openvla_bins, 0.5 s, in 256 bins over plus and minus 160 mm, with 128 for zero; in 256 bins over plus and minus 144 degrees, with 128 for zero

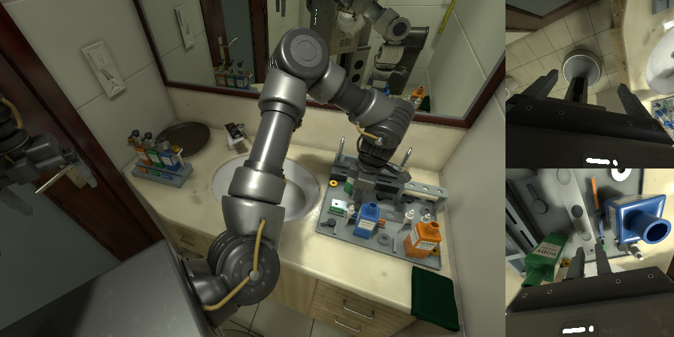R 315 77 728, 4 68 73, -40 68 -61, 20. L -393 53 486, 9 70 71, 84 -44 33, 110. Base. Camera 690, -9 -70 -71

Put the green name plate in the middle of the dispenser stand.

94 141 135 127 130 127 46 128 128 128 128 128 128 255 128 128 128
